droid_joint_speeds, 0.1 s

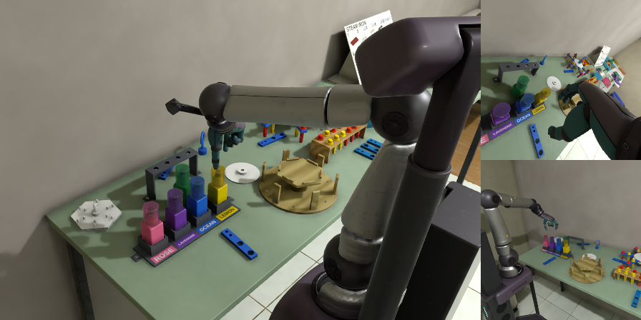R joints 15 -3 28 107 -38 66 83, 453 -10 262, 2 -2 -100, 55 -84 3, 60, tips 15 9 124, 23 84 125, 7 84 125, -10 40 66, -22 39 59. Torso joints 606. Base. Camera -188 667 880, 53 -63 -56, -74 -67 5

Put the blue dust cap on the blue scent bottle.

done
